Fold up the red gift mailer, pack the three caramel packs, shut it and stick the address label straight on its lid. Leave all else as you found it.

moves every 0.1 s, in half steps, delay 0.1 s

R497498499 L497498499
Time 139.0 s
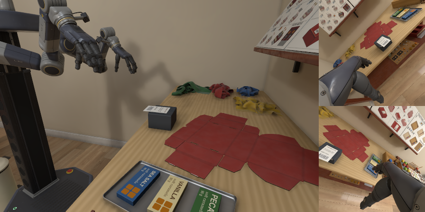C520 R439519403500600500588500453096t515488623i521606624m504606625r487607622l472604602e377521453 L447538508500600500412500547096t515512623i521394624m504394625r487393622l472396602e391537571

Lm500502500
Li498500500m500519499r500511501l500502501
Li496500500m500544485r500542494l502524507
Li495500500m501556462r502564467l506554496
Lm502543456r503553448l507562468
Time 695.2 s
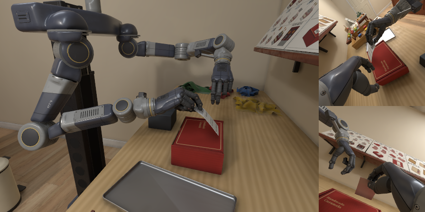C520 R530551387588547507547413484000t515542624i523553625m506554625r490542556l478542551e398572381 L554553415500600499529501596043t515482624i524424625m506424625r490460566l478461560e531511507

hold
hold
hold
hold
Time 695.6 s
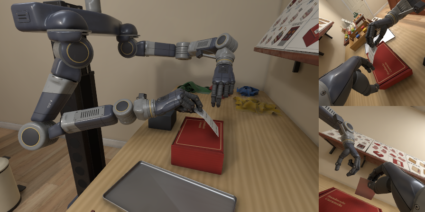C520 R530552387588547507547413484000t515542624i523553625m506554625r490542556l478542551e398572381 L554553412500600500531500595043t515482624i524424625m506424625r490460566l478461560e531511504

L500500500
R497500502 L501500502
hold
hold
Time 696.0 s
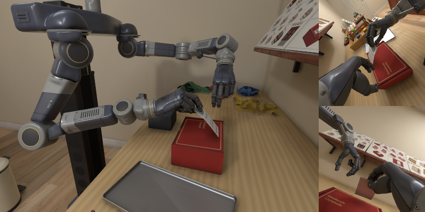C520 R530552386588547507547413484000t515542624i523553625m506554625r490542556l478542551e397572381 L554553412500600500531500595043t515482624i524424625m506424625r490460566l478461560e531511504

hold
R503508505501504502500 L493506483
R507516508500508500500 L485510467
R502522503 L484512461
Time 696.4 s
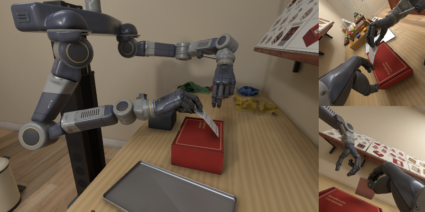C520 R530553387588547506547414483000t515542624i523553625m506554625r490542556l478542551e398572382 L554554410500600500531500595043t515482624i524424625m506424625r490460566l478461560e531511503

R495528503 L485512462
R483536507 L484512465
R474540511 L484510465
R472540512 L486510464e496500465
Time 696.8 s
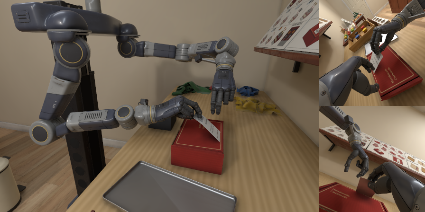C520 R529559388588547504547413483000t515542624i523553625m506554625r490542556l478542551e396574395 L551557401500600500531500595043t515482624i524424625m506424625r490460566l478461560e531513495

R476540510 L485512462e495500464
R483534507 L485512462e494498466
R489528504 L483512463e493504465
R493516504 L489506477e495506475
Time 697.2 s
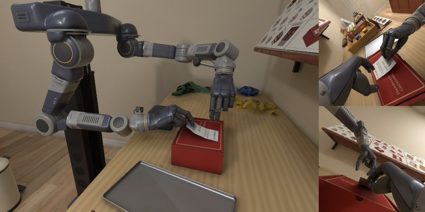C520 R525567390588547504546413483000t515542624i523553625m506554625r490542556l478542551e392572407 L548560393500600500531500595043t515482624i524424625m506424625r490460566l478461560e530513488

L495502491e497504490
Le499502498
hold
hold
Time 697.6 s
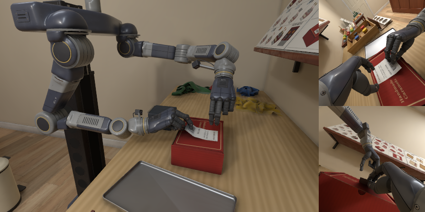C520 R524570390588547504547413483000t514542624i523553624m506554625r490542556l478542551e392571409 L547561389500600500531500595043t515482624i524424625m506424625r490460566l478461560e529513485

hold
L498498504
R498498504 L498496504
hold
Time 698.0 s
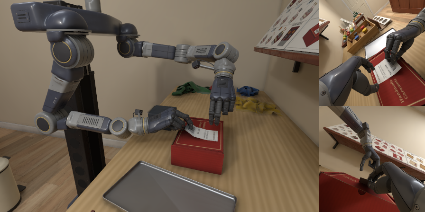C520 R524570390588547504547413483000t514542624i523553624m506554625r490542556l478542551e392571409 L546561390500600500531500595043t515482624i524424625m506424625r490460566l478461560e529513485

R499498503
R499498503
hold
L498504504
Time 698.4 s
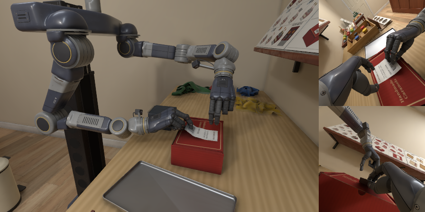C520 R524569390588547504547413483000t514542624i523553624m506554625r490542556l478542551e392571409 L546561390500600500531500595043t515482624i524424625m506424625r490460566l478461560e529513485

L498518504
L497530502
L497534502
L497532502
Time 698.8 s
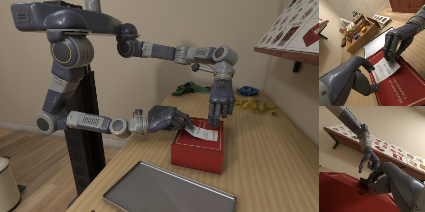C520 R524569390588547504547413483000t514542624i523553624m506554625r490542556l478542551e392571409 L546564390500600500531500595043t515482624i524424625m506424625r490460566l478461560e529516485

L498528504
L497522502
L497518502e500502500
L498514504e501502497
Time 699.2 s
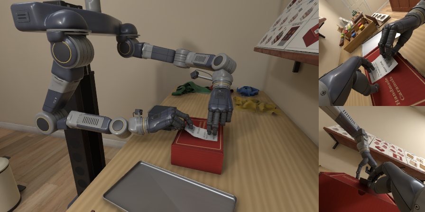C520 R524569390588547504547413483000t514542624i523553624m506554625r490542556l478542551e392571409 L546571390500600500531500595043t515482624i524424625m506425625r490460566l478461560e528519485

Le499506498
L496508505
L490498506m500499501
L480492509
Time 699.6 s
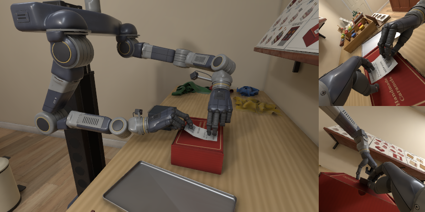C520 R524569390588547504547413483000t514542624i523553624m506554625r490542556l478542551e392571409 L546571390501600499531500595042t515482624i523424625m506425625r490460566l478461560e529519486

L468490512
L464498514
L474512511
L485518506
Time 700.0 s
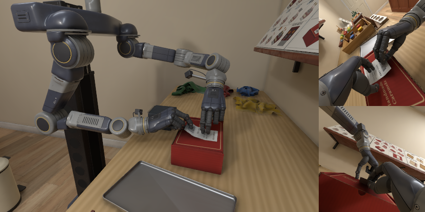C520 R524569390588547504547413483000t514542624i523553624m506554625r490542556l478542551e392571409 L540571392501600500531500595043t515482624i523424625m506424626r490460566l478461560e530519490

L493516504
hold
L495514503
Li501499500m501500500
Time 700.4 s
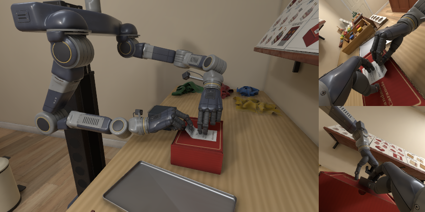C520 R524570390588547504547413483000t514541624i523554625m506553625r490542556l478542551e392571409 L539571392501600499531501595043t515482624i523425625m506424625r490460566l478461560e529520491

hold
Li501498500
Rt501506498i499496499m500499500
R498494501t500501500i500499500m500499500 L496516505m500500501
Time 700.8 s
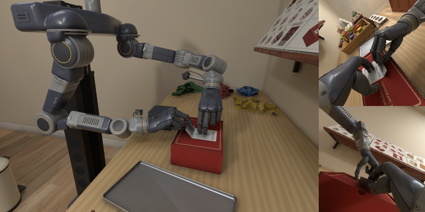C520 R524570390588547504547413483000t514541624i523553625m506553625r490542556l478542551e392571409 L538572392501600499531500595043t515483624i524425625m506425625r490460566l478461560e529520491

R498492501t500499500i500501500m500501500
R497490502t500498500i500503500m500503500 Li500498501
R497490502t501498499i500505500m500505500 Lt501499500m500499501
R497490499t501496499i500507500m500507500r500499501l500499501
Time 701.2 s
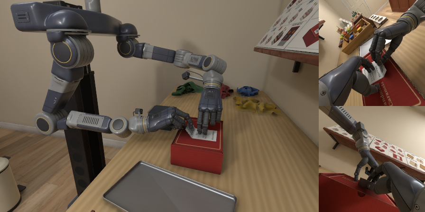C520 R524568390588547504547413483002t513536626i523554625m506553625r490542556l478542551e392571408 L538572392501600499531500595043t514483624i524425625m506425625r490460566l478461560e529520491

R496490500t502488498i500515500m500514500r500497503 Lm501499501
R494488501t503479497i501521500m500519500r500498506l501498505 Lt502499500
R494488501t503480497i501516501m500517501l500499503
R494490501t503486497m500510500l500500504
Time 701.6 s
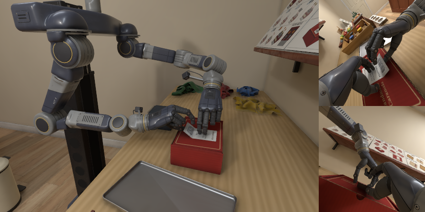C520 R524567390588547504547413483032t513521625i523569625m506567625r490540559l478541553e392571407 L538571392500600499531501595043t515482624i524424626m507425625r490460566l478461560e529520491

R492492502t503492498r500500502l500499504
R489494504t503495499m500503500r500500502l501499504
R482494506t504498500r500500502 L502516503m499498502
R477494509t504500500r500500502 Lt498500501i499500500
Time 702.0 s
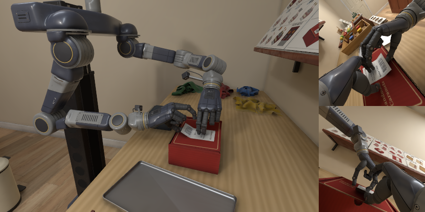C520 R524565390589546504546413483052t514510622i524578626m506577625r490540563l478539558e391571407 L538572392500600499532501595043t517482624i524423626m507425625r490460566l478461560e529520491

R468494512t504502500r500500502l500500501e468482505
R454492517t504504500 Lt497500501m499497502e500500496
R450490510500496504500t503505500 Lt495501500i500501500
R460488486497488506500t502506500 Lm498497502
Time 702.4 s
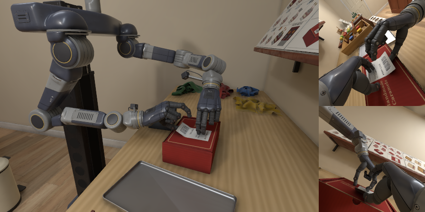C520 R518564392589546503546413483053t516509623i524578626m506578625r490540565l479539559e386568410 L537571392500600499532501595041t519480625i523423626m507425625r490460566l478461560e530520491

R472486463493480508500t502506500e472482408 Lt494503500
R477484453492478509500t499506500e482484402 Lt494503500
R481488448492476509500t498502501e493484412 L504516502m499498501
R485486442492472509500t497501501e504488424 L503508505t495503499
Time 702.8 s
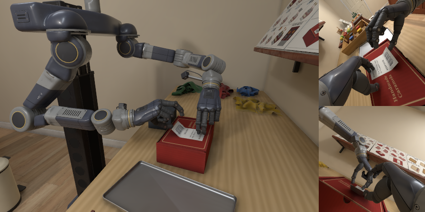C520 R511561386585551512552415493047t518515624i524578626m506578625r490540566l478539560e380563395 L537571392500600499532501595042t516481625i524424626m505425625r490460566l478461560e530520491

R482486437490470510500e512490428 L501498506m500497501
R478484430488468512500t499500500e517486418 L493492508t499502499
R473480421486464513500e524472403 L477492511t503500500m501499501
R470474416485460514500e531456390 L468498512t504499501m501501500
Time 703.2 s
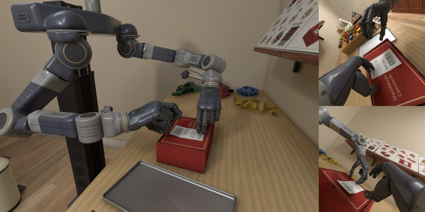C520 R507559373576559528558420513047t515516625i524578626m506578625r490540566l478539560e382560376 L537571393500600500531500595046t511483624i524424626m505422626r490460566l478461560e530519492

R469472411485458514500e540448386 L474510511m501502499
R475474422485462511500e549460409 L485518506
R488482459491478505500e534482455
L497508506
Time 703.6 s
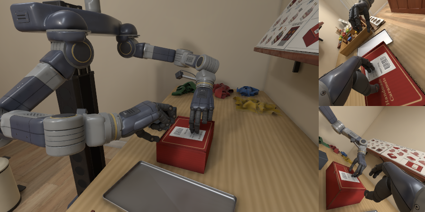C520 R500553355558570541557429540047t515516624i524578626m506578625r490540566l478539560e390551354 L532571394501600499531501595044t515483625i523424626m506425625r490460566l478461560e530519495

R499500503 L492498507
L486492508t500499499
L474490511
L469498514
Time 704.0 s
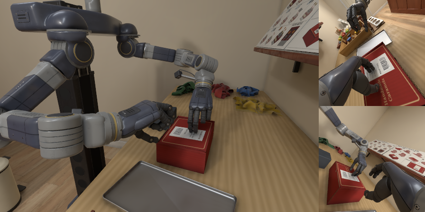C520 R500553353557571542557429543047t515516624i524578626m506578625r490540566l478539560e392550352 L530571395500600500531500595043t515482625i524424626m506424625r490460566l478461560e530519495

L477510511e501502509
L487516505t500501501e500500504
L495510503e500500500
Le499504498
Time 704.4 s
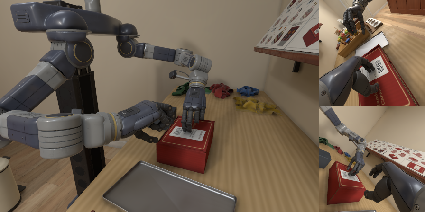C520 R500553353557571542557429542047t515516624i524578626m506578625r490540566l478539560e391550352 L526572396501600499531500595042t515482624i523425626m506425625r490460566l478461560e530519498

L498510504
hold
Li501499500
Lt501500500
L498506504t501506500i501493500m500493501
L498492504t501516499i501483499m500482500
L501466509t501524499i500475499m500474500
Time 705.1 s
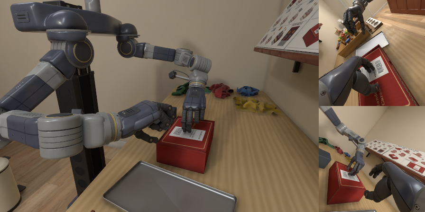C520 R500553353557571542557429542047t515516624i524578626m506578625r490540566l478539560e392550352 L526572396500600500531500595043t515483625i524424625m506425625r490460566l478461560e530519498

L506428522498498501500t500515499i500485499m500481499
L511410542496494500500t499505500i499496500m500495500e506458545
L523422572489486502500m500503500e500468583
L534444594483478503500i500503501m500505501
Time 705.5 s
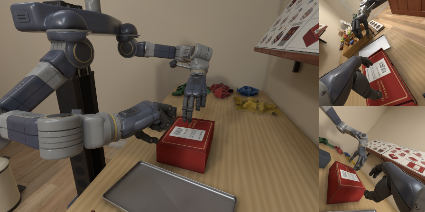C520 R500553353557571542557429542047t515516624i524578626m506578625r490540566l478539560e391550352 L527559401500600498529502596085t516502624i524403625m506401625r490460566l478461560e531513503

L537462603480472505500t500499500m500503500
L536472606478470506500i500501500e455530630
L537474608477470504500e441532625
L531478593480476502500e440530600
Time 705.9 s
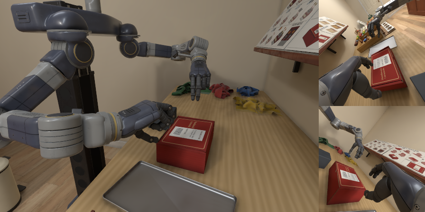C520 R500553353557571542557429542047t515516624i524578626m506578625r490540566l478539560e391550352 L535549423499599483509517598080t515500624i524406626m506406625r490460566l478461560e525515531

L516488551489486502500
L505496513498496501500
hold
hold
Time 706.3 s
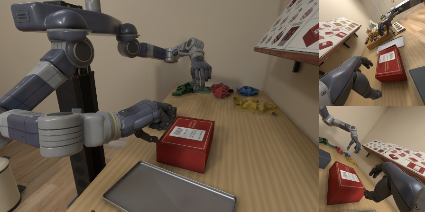C520 R500553354557571542557429542047t515516624i524578626m506578625r490540566l478539560e391550352 L540546435501596473497527596079t515500624i524406625m506406625r490460566l478461560e517519545

L497500502
L497500502
L480510477508510498500
L459522441520526495500
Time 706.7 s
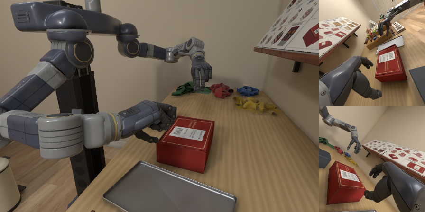C520 R500553353557571542557429542047t515516624i524578626m506578625r490540566l478539560e392550352 L540546435501597474497526597079t515500624i524406625m506406625r490460566l478461560e517519545

L447528420528534496500e559462399
L442530416528536496500e551462389
L442532420525534495500e538472383
L444538424522530494500e526482381
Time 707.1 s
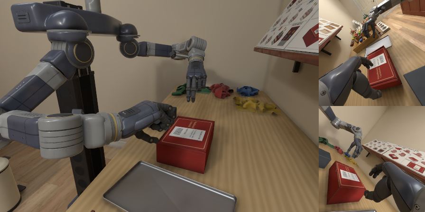C520 R500553353557571542557429542047t515516624i524578626m506578625r490540566l478539560e392550352 L529552419500600492521508597079t515500624i524406625m506406625r490460566l478461560e528512524

L454554437517522497500
L468572449508512498500
L483566471502504499500
L493544492
